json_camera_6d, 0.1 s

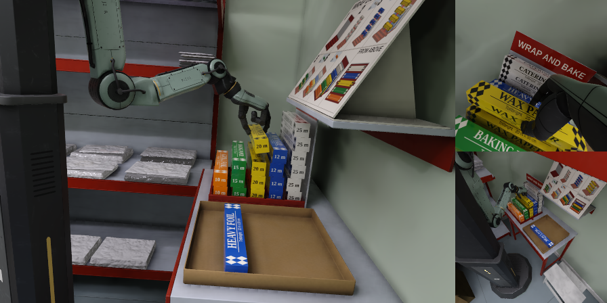R 105 -80 1164, 12 89 44, 99 -11 -5, 23, tips 19 28 148, 20 87 150, 8 54 75, -13 51 68. Base. Camera 1210, 7 -97 -25
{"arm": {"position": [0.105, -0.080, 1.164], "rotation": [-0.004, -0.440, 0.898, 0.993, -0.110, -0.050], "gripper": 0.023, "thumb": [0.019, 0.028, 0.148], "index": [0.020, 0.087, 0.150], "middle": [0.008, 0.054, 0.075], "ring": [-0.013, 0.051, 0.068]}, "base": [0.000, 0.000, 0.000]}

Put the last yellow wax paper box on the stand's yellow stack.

{"arm": {"position": [0.106, -0.073, 1.166], "rotation": [0.011, -0.452, 0.892, 0.998, -0.046, -0.036], "gripper": 0.008, "thumb": [0.021, 0.049, 0.143], "index": [0.023, 0.066, 0.145], "middle": [0.008, 0.055, 0.075], "ring": [-0.013, 0.051, 0.068]}, "base": [0.000, 0.000, 0.000]}
